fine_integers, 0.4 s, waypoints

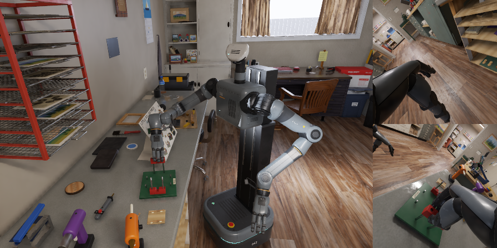R 571 0 864, 2 0 -100, 33 95 1, 14, tips 17 30 124, 25 61 124, 6 60 124, -14 60 121. L 240 435 634, 0 0 -100, -71 -70 0, 96, tips 17 13 122, 29 -106 123, 6 -107 125, -18 -107 121. Base. Camera 902 1078 1568, -38 -83 -41, -90 43 -4
57125,-44,86381,5171,30763,75,1387,1664,3001,12368,2473,6060,12447,560,6016,12443,-1372,5980,12092,23957,43517,63394,28944,-12089,4,9600,1691,1271,12194,2906,-10602,12347,560,-10693,12458,-1799,-10700,12100,0,0,0

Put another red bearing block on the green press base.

57132,-26,81769,5170,30753,80,0,1941,6002,11172,2379,4324,11767,560,4995,12002,-1468,5625,11967,23950,43509,63399,28946,-12090,5,9600,1691,1271,12194,2906,-10602,12347,560,-10693,12458,-1799,-10700,12100,-2,-4,1
